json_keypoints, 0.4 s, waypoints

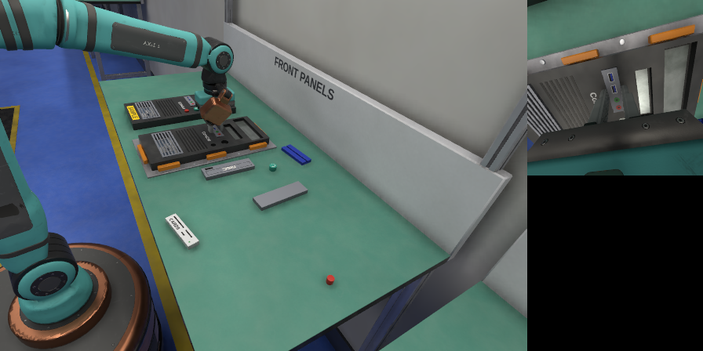R 615 37 42, 0 0 -100, 99 -13 0, 23. Camera 184 -726 525, 52 60 -61, 80 -60 8
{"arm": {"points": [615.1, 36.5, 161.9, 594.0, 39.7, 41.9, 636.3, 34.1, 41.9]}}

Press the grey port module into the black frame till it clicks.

{"arm": {"points": [615.3, 36.2, 163.5, 589.0, 40.5, 43.6, 641.1, 33.0, 43.4]}}
